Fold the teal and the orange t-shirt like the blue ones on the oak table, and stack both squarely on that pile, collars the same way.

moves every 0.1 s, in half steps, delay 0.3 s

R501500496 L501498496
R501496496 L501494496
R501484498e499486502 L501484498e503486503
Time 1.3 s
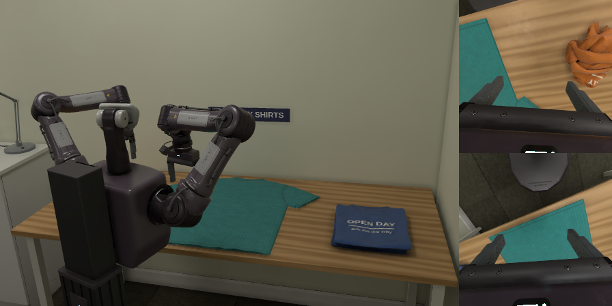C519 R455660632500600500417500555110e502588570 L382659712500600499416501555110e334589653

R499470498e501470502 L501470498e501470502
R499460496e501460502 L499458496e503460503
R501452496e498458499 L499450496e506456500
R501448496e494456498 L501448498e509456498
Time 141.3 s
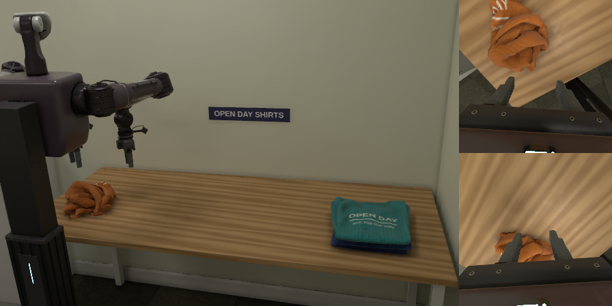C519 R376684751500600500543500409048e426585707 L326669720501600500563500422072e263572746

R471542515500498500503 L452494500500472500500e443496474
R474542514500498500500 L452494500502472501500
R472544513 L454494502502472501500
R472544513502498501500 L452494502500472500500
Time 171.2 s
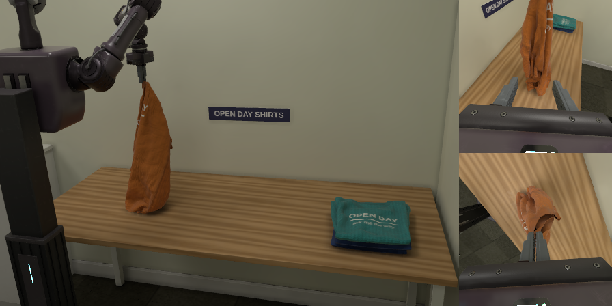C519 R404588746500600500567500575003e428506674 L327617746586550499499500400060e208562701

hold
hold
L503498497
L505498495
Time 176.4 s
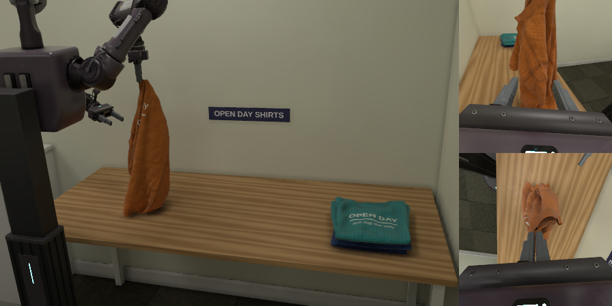C519 R404583728500600500503500600003e435505658 L368634758579531447445500417060e257572745

L521508475500488500500
L521506477500488500500
L519506476500488500500
L519506476500488500500
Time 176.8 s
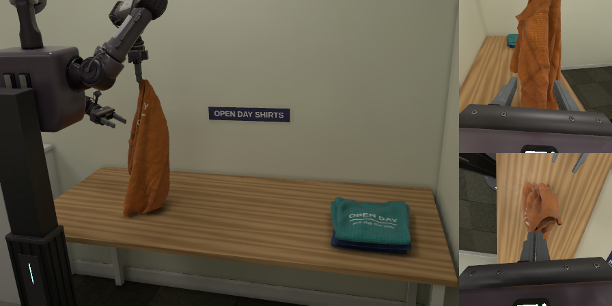C519 R404583728500600500503500600003e435505658 L372635753583531454452500412063e255574744

L519508476500488500500
L522508479502490501500
L524508481500494500500
L526508482
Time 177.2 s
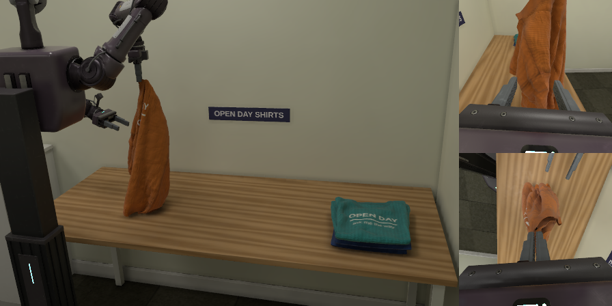C519 R404583728500600500503500600003e435505658 L377637748587531462460500408063e254577742

L529508485
L528510487
L526510486
L526508486
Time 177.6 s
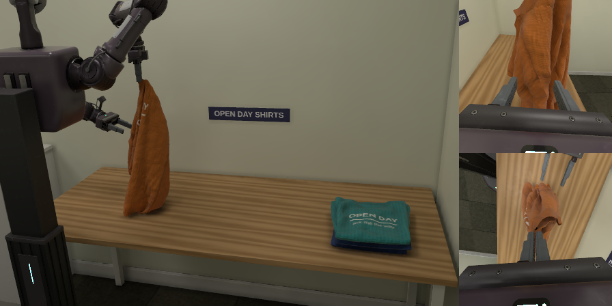C519 R404583728500600500503500600003e435505658 L382639744589531466464500407063e256580742

L528508487
L526508488
L522506489
L515504490
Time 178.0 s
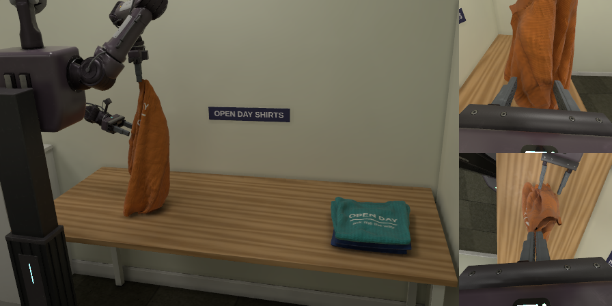C519 R404583728500600500503500600003e435505658 L389642742589531466464500407063e262583743

L510504494
L503500497
L499498498
hold
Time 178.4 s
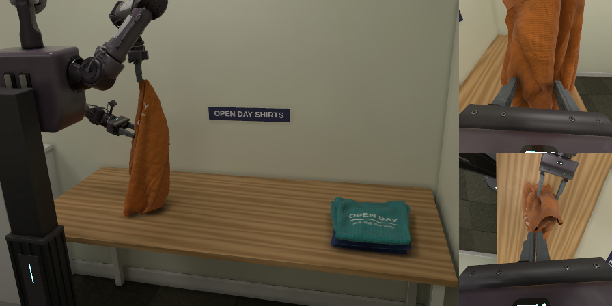C519 R405583728500600500503500600003e435505658 L395644740589531466464500407063e267585743

hold
L499498498
hold
L499498498502500501490
L502500494502500501490
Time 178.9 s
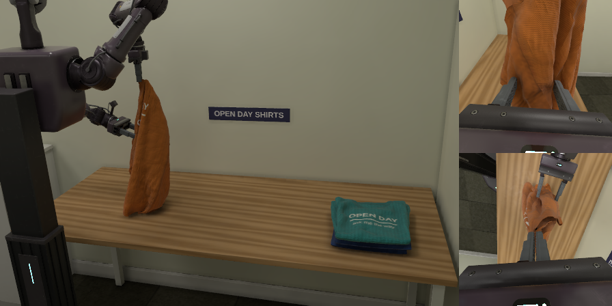C519 R404583728500600500503500600003e435505658 L395644740589531466464500407063e267585743

L504502493501500498490
L506502493
L506500493500500500490
L505502491500500500490
L504502493500500500490
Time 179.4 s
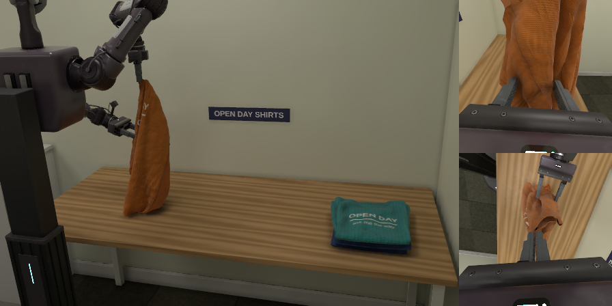C519 R404583728500600500503500600003e435505658 L396644739589531466465501407053e268586743

L502500494500500500490
L499498498500500500490
hold
L496498499500500500490
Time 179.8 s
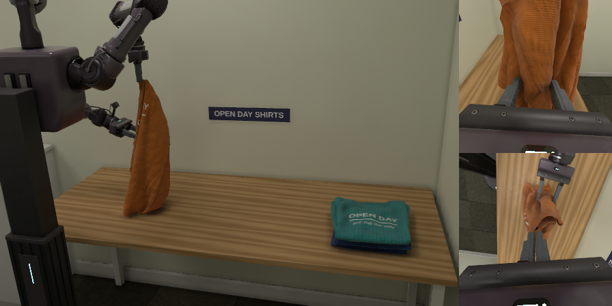C519 R404583728500600500503500600003e435505658 L398645738589531466464500407043e269587743

L497498497500500500490
L499498498500500500503
hold
L499498498500500500491
